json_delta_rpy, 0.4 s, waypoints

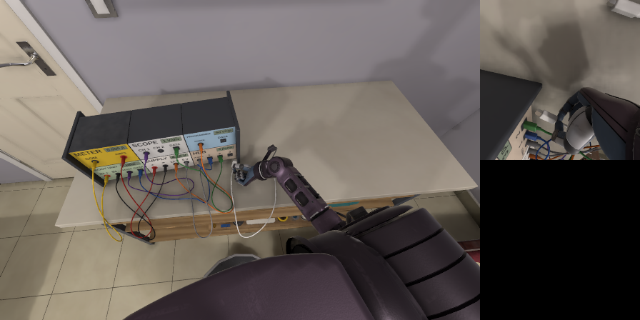R 462 -129 843, 65 75 -7, -14 2 -99, 0, tips 13 31 91, 16 43 91, 6 38 52, -8 35 47, -18 35 43. Base. Head -21 58. Camera 114 -27 1477, 50 -19 -85, -36 -93 0

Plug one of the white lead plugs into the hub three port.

{"arm": {"position": {"x": 3.0, "y": 0.0, "z": -1.2}, "rotation": {"roll": 6.1, "pitch": 0.1, "yaw": 16.4}, "thumb": {"thumb_x": 4.4, "thumb_y": 18.2, "thumb_z": -12.6}, "index": {"index_x": 3.6, "index_y": -16.7, "index_z": -13.6}, "middle": {"middle_x": 0.0, "middle_y": 0.0, "middle_z": -0.1}, "ring": {"ring_x": -0.1, "ring_y": -0.7, "ring_z": 0.8}, "little": {"little_x": 0.6, "little_y": -0.9, "little_z": 0.7}}, "base": {"forward": -0.1, "left": -0.2, "turn_left": 0.0}}
